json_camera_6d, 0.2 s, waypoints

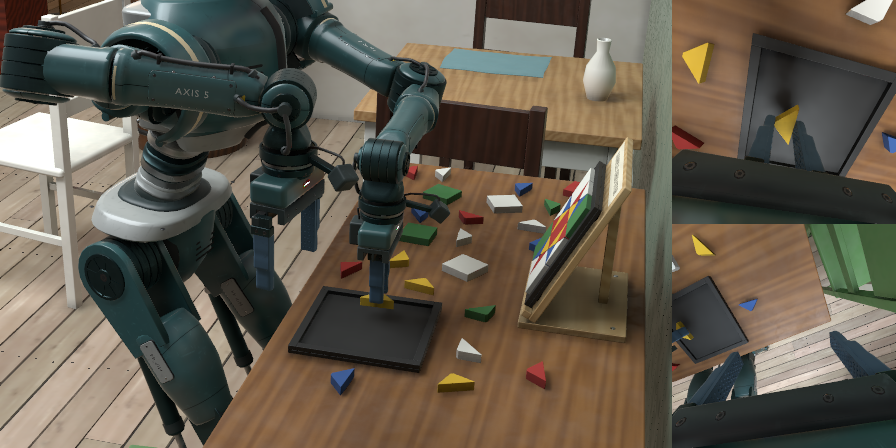R -60 44 1349, -2 91 41, -42 37 -83, 110. L 65 100 1638, -2 91 41, -24 39 -89, 24. Base. Camera 818, 2 -91 -41
{"right": {"position": [-0.060, 0.044, 1.349], "rotation": [0.909, 0.190, -0.370, -0.415, 0.366, -0.833], "gripper": 0.110}, "left": {"position": [0.065, 0.100, 1.638], "rotation": [0.970, 0.114, -0.214, -0.242, 0.393, -0.887], "gripper": 0.024}, "base": [0.000, 0.000, 0.000]}

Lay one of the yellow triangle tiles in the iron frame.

{"right": {"position": [-0.060, 0.044, 1.349], "rotation": [0.909, 0.189, -0.370, -0.415, 0.366, -0.833], "gripper": 0.110}, "left": {"position": [0.061, 0.100, 1.641], "rotation": [0.968, 0.132, -0.215, -0.251, 0.392, -0.885], "gripper": 0.019}, "base": [0.000, 0.000, 0.000]}
